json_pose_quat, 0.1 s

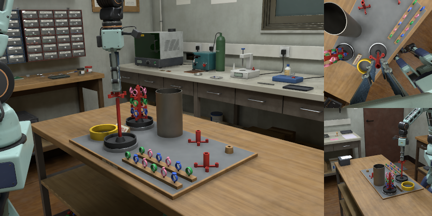R 369 273 232, 0 0 -100, -27 -96 0, 18. Base. Camera 215 -782 429, 27 93 -26, 96 -29 -3
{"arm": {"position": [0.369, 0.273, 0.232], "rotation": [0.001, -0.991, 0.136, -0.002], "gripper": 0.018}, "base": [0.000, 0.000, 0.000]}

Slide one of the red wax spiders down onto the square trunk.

{"arm": {"position": [0.369, 0.273, 0.226], "rotation": [0.001, -0.990, 0.138, -0.002], "gripper": 0.016}}
